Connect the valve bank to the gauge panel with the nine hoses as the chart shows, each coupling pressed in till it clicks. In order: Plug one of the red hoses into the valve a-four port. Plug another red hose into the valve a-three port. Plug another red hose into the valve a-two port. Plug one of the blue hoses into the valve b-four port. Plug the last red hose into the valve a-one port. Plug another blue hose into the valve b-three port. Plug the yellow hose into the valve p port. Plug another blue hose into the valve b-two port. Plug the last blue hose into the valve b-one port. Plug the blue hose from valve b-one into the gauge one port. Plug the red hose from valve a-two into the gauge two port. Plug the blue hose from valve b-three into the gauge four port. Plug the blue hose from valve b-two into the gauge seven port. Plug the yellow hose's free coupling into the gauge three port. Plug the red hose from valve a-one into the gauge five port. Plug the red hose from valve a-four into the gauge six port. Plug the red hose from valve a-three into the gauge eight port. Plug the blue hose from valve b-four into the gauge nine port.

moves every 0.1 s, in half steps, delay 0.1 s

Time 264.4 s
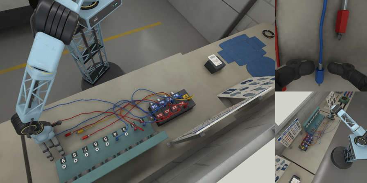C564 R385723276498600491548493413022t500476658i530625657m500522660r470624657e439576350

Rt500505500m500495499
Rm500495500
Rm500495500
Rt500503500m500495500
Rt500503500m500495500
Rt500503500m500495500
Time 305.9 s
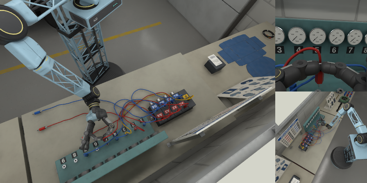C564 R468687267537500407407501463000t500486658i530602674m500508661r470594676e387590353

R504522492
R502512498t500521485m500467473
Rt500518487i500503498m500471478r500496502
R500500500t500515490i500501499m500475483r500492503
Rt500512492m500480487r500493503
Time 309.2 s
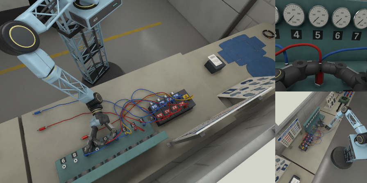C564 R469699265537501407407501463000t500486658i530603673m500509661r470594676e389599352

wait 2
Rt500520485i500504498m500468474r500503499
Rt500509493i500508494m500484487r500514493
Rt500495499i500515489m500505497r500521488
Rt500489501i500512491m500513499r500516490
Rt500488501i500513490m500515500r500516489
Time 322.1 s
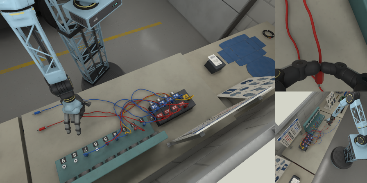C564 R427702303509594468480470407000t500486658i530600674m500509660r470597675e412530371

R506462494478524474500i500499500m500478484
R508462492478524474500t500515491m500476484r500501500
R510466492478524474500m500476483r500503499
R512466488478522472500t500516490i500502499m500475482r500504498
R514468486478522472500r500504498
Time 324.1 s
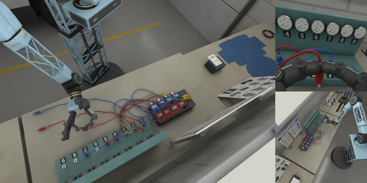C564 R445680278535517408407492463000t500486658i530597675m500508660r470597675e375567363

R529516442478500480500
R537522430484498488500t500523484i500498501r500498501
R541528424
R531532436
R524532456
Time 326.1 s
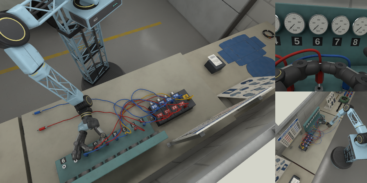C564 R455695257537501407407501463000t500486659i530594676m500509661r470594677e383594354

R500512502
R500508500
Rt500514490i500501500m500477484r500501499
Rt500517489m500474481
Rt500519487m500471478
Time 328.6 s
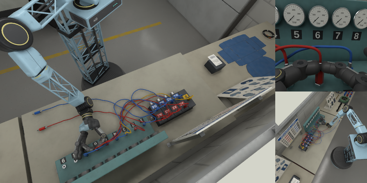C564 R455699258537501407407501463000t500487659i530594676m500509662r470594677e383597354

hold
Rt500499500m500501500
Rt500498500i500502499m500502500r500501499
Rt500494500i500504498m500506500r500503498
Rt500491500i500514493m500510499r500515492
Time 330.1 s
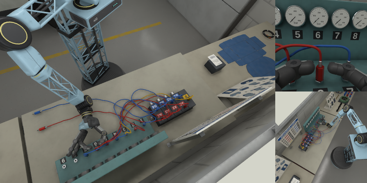C564 R454699263537501407407501463023t500476658i530625657m500522660r470624658e381596355

R463490588502496502500
R463486592504490504500
R465480580506482510500r500503497e460440526
R467480566506474516500e470426526
R462480550504470522500e478418526
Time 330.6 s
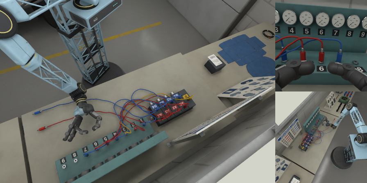C564 R445695283546508411411496454023t500476658i530625657m500522660r470622659e372583361

R456482538504468526500
R448484528502468528500
R440488519502470530500
R438492511502472530500
R440492505504474532500
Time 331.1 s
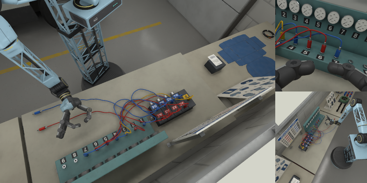C564 R432692290563522425429478434023t500476658i530625657m500522660r470623659e370565366

R440494503504474534500
R442494501504474534500
R442496501504476534500
R444496500504478534500
R446498500506478534500
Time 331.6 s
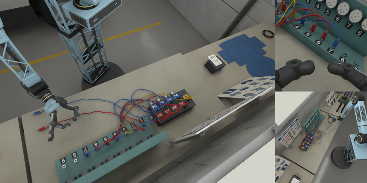C564 R418692291567543440452463420023t500476658i530625657m500522660r470623659e375552369

R446498498506478534500
R446498496508478534500
R448496496506480536500
R450498498508480536500
R452498496508480536500
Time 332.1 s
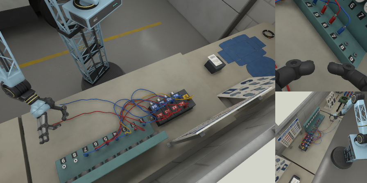C564 R405692291561565455480457412023t500476658i530625657m500522660r470623659e385543370

R452500496508480536500
R452500496508480536500
R454500498508482536500e550484494
R456500498510482536500
R456502496510482536500
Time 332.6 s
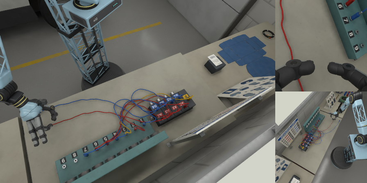C564 R392692291545584469507462408023t500476658i530625657m500522660r470623659e397539368

R456504496510482536500
R458506496510482536500
R458506498510482538500
R460506498510482538500
R462508498510482536500
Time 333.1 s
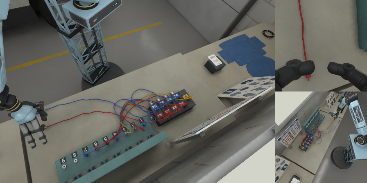C564 R380694290521596482532475408023t500476658i530625657m500522660r470623659e413541364

R458512498510482536500e564526479
R452518496510484534500e558534477
R454528500510488528500e542540478
R462538500506494518500
R474538502
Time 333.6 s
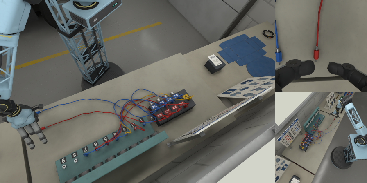C564 R369699290500600491546492412023t500476658i530625657m500522660r470623659e423549359

R486530500
R496518500
hold
R500502502
hold
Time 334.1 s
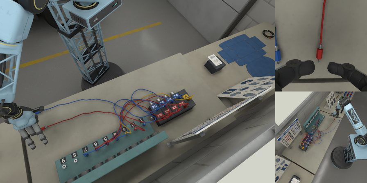C564 R367703290498600491546492412023t500476658i530625657m500522660r470623659e423552357

hold
R506516500500502500500
R510532500
R514554502502506500500
R512564500502508500500e502546482
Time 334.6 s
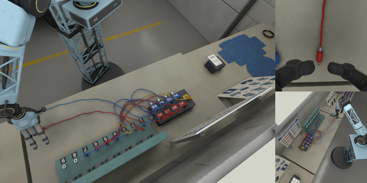C564 R368709290498600491545493411023t500476658i530625657m500522660r470623659e423556355

R508566502e496546482
R504556500e490538486
R502542502e492526492
R502528500e494520494
Re498508498
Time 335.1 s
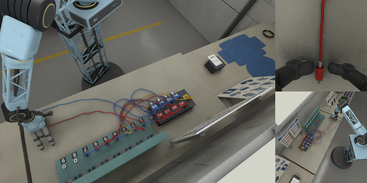C564 R370722290498600492542494410023t500476658i530625657m500522660r470623659e422566352

R500502500
hold
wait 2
Rt500503500m500497500r500502498
Rt500505500m500495500
hold
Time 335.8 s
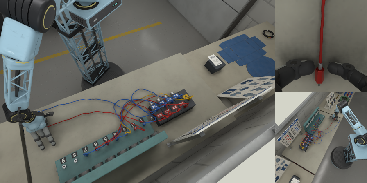C564 R370722290498600492542493410020t500477658i530625657m500521660r470622659e422566352

Rt500504500m500495500
Rt500503500m500495500
Rt500503500m500495500
Rt500503500m500495500
Rt500504500m500495500
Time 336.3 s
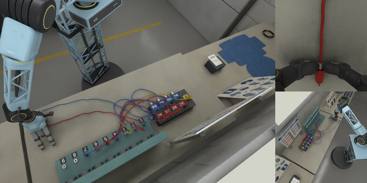C564 R370722290498600492542493410008t500482658i530625657m500514660r470622660e422566352

Rt500504500m500495500
Rt500503498i500499501m500495497
Rt500508495i500494505m500487492r500499500
Rt500505496i500493506m500491494r500497503
R500490500t500505497i500492506m500491495r500496503
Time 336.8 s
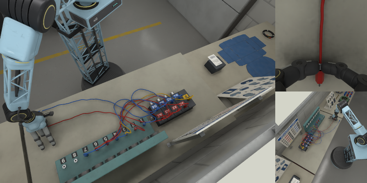C564 R370722290498600492542493410000t500486657i530622659m500509659r470619662e422566352

R500472500i500492506m500490495r500497502
R502452500498504498500t500506497i500492506m500489494r500497502e498460514
R506440500494512490500t500507497i500492505m500488494r500494504
R508438498492520482500t500508496i500492505m500487493r500492505
R506448498490524474500i500493505m500487492r500492505
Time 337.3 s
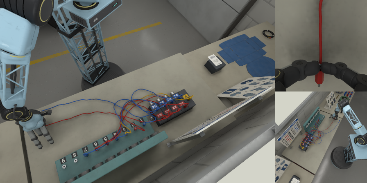C564 R370713290501599489537489408000t500486658i530609668m500509660r470613666e420556356

R508458498490526472500t500509495i500495503m500485491r500493504
R506462496490528470500i500497502
R510462496490526470500t500510494i500499500m500484490
R514464496490526468500m500483489e430470527
R514464496490526468500t500511494
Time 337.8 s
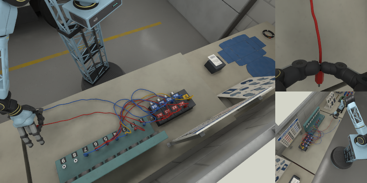C564 R373702289521595478512475404000t500486658i530604672m500509660r470605671e406547362

R516464496490526468500i500501499m500482488r500501500
R520466494488524468500t500512493i500502499r500501499
R524466490488524466500m500481487
R524470492488522466500m500480486
R526472490488522466500t500513492m500479486
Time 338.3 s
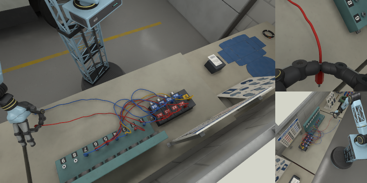C564 R378693287539585463483467407000t500486658i530606671m500509660r470605671e392542368

R530474488488522466500m500479485e444496522
R534476488490522466500m500478485
R534478488488522466500
R538480486488522466500t500514491i500499501m500477483r500499501
R540482486488522466500
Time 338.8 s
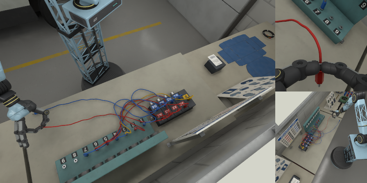C564 R386687283551567447457467416000t500486658i530606671m500509660r470606670e381542372

R542484482488522466500t500515490i500498501m500476482r500498501
R544488482488522466500
R546488480488520466500t500516490i500498501m500474481r500498501
R548490480488522466500
R550492476486522466500t500517489i500498501m500473479r500498501
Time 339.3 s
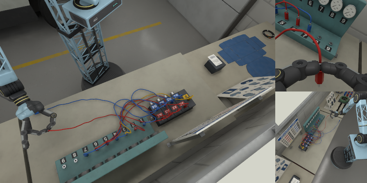C564 R397682278556546431434476429000t500486658i530604672m500509660r470603672e374547373

R550494476486522466500
R550498474486522468500t500517488i500498501m500472478r500498501
R550498468486524470500e482554484
R554500464486524470500t500518488i500498501m500471477r500498502
R552502462484524470500t500518487i500497501m500470476
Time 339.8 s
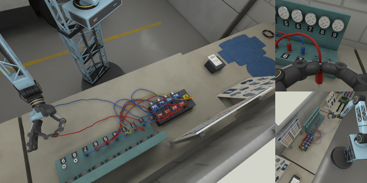C564 R409680270551523417416489446000t500486658i530602673m500509660r470601673e370558369

R550506458482526472500
R550512446482522476500t500519487i500498501m500469475r500497501
R551518430484514484500
R551524420488508492500t500520486i500498501m500468473r500498501
R545528418
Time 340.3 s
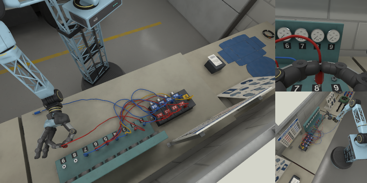C564 R421682256539502408408500461000t500486658i530599674m500509660r470598675e373577361

R535530434t500521485i500498501m500467472r500498501
R524530456
R514528478500500500500i500498501m500467471r500498501
R506522492
R502512498t500520486i500498501m500468473r500498501
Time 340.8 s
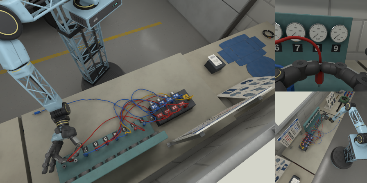C564 R428690243538500407407500462000t500487658i530596675m500509660r470596676e379588357

R500506500t500517489i500495502m500472478r500495502
Rt500514491i500491504m500476482r500493503
Rt500511494i500493503m500481487
Rt500510494i500498501m500482487r500498500
R502500500i500503499r500502499
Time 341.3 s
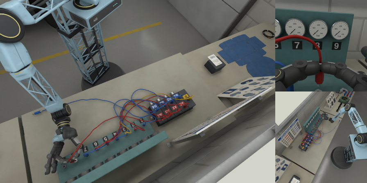C564 R428691243538500407407500462000t500486658i530588679m500509661r470590679e379589356

R502506500
R502512500502500500500i500504498r500504499
R502516502
R502514500502500500500
R500516500
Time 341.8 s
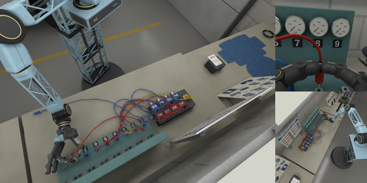C564 R428693243538501407407500462000t500486658i530593677m500509660r470594677e380591356

R500514500
R500516502
R500514502
hold
Rt500512493i500501500m500479485r500501499
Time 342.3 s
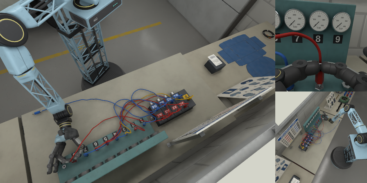C564 R428696243538501407407500462000t500486658i530593677m500509660r470594677e380593356

Rt500514491m500476481
Rt500516489m500473478
Rt500518488m500470475
R500510500t500521485m500466470
R500516502
R502522502
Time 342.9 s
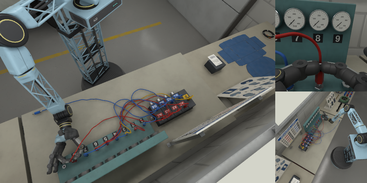C564 R428697243538501407407500462000t500487658i530594677m500509660r470595676e380594355

R502524502
R500524502
R500524502t500521484m500467472
hold
hold
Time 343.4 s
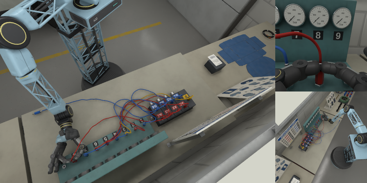C564 R428699243538500407407500462000t500487658i530594677m500509660r470595676e380596355

hold
R500508502
R500502502
R500498502
R500496502
hold
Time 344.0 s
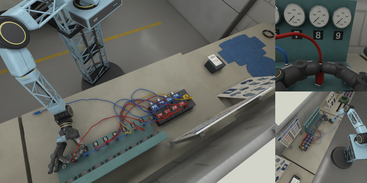C564 R428699243538501407407500462000t500487658i530594677m500509660r470595676e380595355

hold
Rt500511493m500481488
Rt500501500m500499500
Rt500499500m500501500
hold
Rt500499500
Rt500498500m500501500
